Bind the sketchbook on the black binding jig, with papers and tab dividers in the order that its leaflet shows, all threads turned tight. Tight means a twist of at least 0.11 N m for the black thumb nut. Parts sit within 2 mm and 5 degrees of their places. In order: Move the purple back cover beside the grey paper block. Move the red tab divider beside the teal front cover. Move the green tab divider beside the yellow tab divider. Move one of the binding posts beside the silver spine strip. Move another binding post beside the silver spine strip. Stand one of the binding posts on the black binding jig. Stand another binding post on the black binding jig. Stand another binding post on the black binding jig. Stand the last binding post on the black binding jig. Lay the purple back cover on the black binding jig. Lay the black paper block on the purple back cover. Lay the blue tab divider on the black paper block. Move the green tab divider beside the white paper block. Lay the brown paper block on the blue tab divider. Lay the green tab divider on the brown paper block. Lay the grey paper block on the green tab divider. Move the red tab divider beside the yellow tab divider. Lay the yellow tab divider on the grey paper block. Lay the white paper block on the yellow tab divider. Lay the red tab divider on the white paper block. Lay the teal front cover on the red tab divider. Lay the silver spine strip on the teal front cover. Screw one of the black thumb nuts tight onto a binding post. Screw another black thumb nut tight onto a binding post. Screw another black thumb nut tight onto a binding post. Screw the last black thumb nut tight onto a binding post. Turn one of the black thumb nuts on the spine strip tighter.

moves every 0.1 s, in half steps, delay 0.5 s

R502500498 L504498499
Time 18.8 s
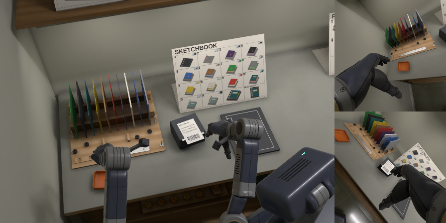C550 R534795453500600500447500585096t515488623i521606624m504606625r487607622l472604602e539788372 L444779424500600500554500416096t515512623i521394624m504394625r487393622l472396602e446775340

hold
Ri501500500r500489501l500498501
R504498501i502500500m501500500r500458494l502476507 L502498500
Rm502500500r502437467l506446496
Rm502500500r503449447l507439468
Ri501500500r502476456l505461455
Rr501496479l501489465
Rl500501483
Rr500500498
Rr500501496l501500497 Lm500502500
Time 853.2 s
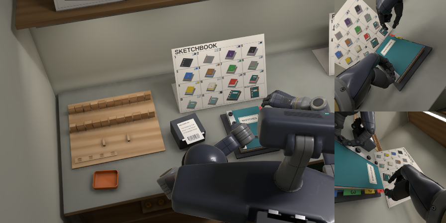C550 R595829523470583547415454525009t515530624i515564626m506544574r490540566l479539560e634801419 L565838484500600500481500402012t516466624i523439625m506439625r490460561l479460555e492812425

L500498498500550500500t499477491i498512496m499510496r499499499l500499499
L500498498500550498500t498476490i498513496e463466518
L500498498500550498500t498474488i498515495m500511495r499499499
L500498498500548500500t497474488r500498499
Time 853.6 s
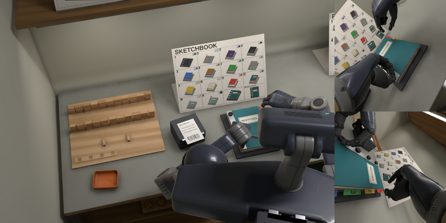C550 R595829523470583547415454525009t515530624i515564626m506544574r490540566l479539560e634801419 L565838484500600500462500408012t517466624i524439625m506440624r490459558l479459552e486809425

L500498498500530500500t495476489i497515494
Lt493477490m500509496
Lt492479491i497514495m500508497
Lt491480491i498513495m500507496
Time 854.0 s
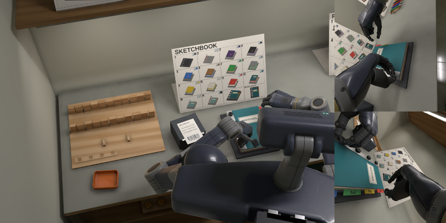C550 R595829523470583547415455525009t515530624i515564626m506544574r490540566l479539560e634801419 L565838484500600500430500428010t519465623i524438625m505442624r490458557l478458551e479803429

Lt491481492i498512496m500507497
Lt490482493
Lt495491497i499506498m500504499
Lt501500500i500499500m500501500
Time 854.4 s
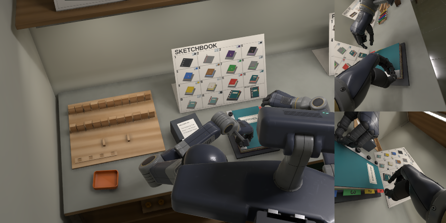C550 R595829523470583547415455525009t515530624i515564626m506544574r490540566l479539560e634801419 L564838485500600500419500442009t521465623i524438625m506442624r490457556l478458551e477800431

Lt505501500i500499500m500499500
Lt504502500i500498500m500497500
Lt502502500i500497500m500496500
hold
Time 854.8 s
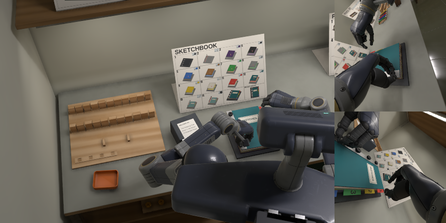C550 R595829523470583547415455525009t515530624i515564626m506544574r490540566l479539560e634801419 L564838485500600500419500442011t516465624i524438625m506442624r490457556l478458551e477800431

Li500499500m500498500
Li500501500
Lt500501500m500499500
Lt497502500i499501500m500498500r500500503l500500503
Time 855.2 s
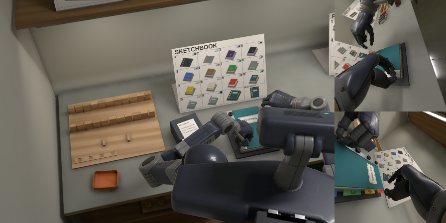C550 R595829523470583547415455525009t515530624i515564626m506544574r490540566l479539560e634801419 L564838485500600500419500442016t520468624i525436625m506439625r490457556l478458551e477800431

Lt496503500i499500500r500502506l501502505
Lt496502500r500504505l500501503
Lm500499500r500502505l501502505
L500492498t498501500i500499500m500499500r500499503
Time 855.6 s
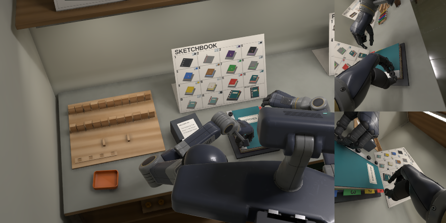C550 R595829523470583547415455525009t515530624i515564626m506544574r490540566l479539560e634801419 L565838484500600500419500442018t521469624i525435625m506437625r490457556l478458551e477800431

L500480498r500499503
L499472504500494500500r500500502l500500502
L497472518500484500500
L495480530500476500500r500501501
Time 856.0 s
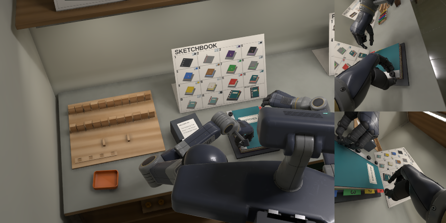C550 R595829523470583547415455525009t515530624i515564626m506544574r490540566l479539560e634801419 L565838485500600500419500442022t516471624i524435625m506435625r490460562l478460556e477800431

L492490535500470500500
L492496537502466500500
L492498537502466500500e516500515
L492498537500466500500
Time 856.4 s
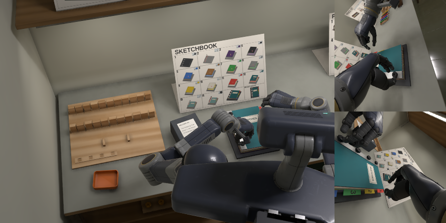C550 R595829523470583547415455525009t515530624i515564626m506544574r490540566l479539560e634801419 L564833486500600500422500437023t515472624i524434625m506434625r490459565l479461559e478799433

L492498537500466500500
L494498538500466500500
L494498538502466500500
L492498537502468502500
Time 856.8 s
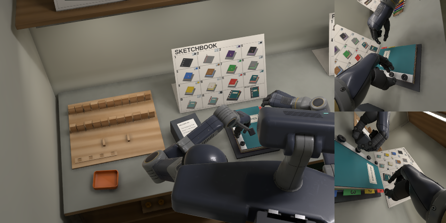C550 R595829523470583547415454525009t515530624i515564626m506544574r490540566l479539560e634801419 L562832495500600500439500420023t515472624i524434625m506434625r490460566l479461560e481799435

L492496535500468500500
L493502529500474500500
L495512517502484500500
L499514506502492500500
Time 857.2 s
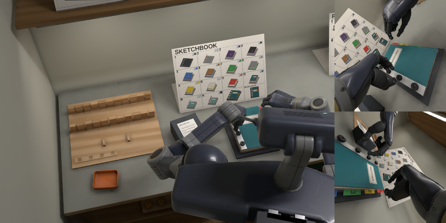C550 R595829523470583547415455525009t515530624i515564626m506544574r490540566l479539560e634801419 L561832504500600500462500407023t515472624i524434625m506434625r490460566l479461560e486799439

hold
hold
hold
L500506498e497496504
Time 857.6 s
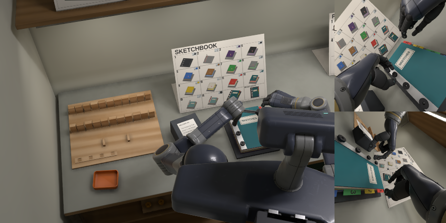C550 R595829523470583547415455525009t515530624i515564626m506544574r490540566l479539560e634801419 L559833511500600500480500402023t515472624i524434625m506434625r490460566l479461560e490799442

L500514498
L500516498
L500516498
L500510498
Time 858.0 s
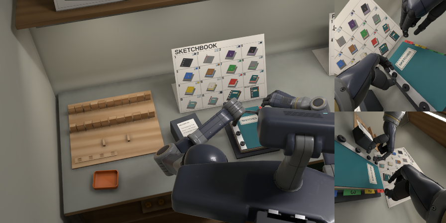C550 R595829523470583547415454525009t515530624i515564626m506544574r490540566l479539560e634801419 L560834511500600500482500402023t515472624i524434625m506434625r490460566l479461560e490800441

hold
hold
Lt500497500i500504500m500503500
Lm500504500
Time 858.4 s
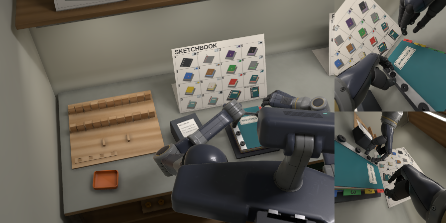C550 R595829523470583547415454525009t515530624i515564626m506544574r490540566l479539560e634801419 L560838511500600500481500402023t515472624i524434625m506434625r490460566l479461560e490800441

Lt500497500i500505500
Lt500497500i500505500m500504500
Lm500504500
Lt500501500i500501500m500499500
Lt501489497i499505498m500504498r500500499l500500499
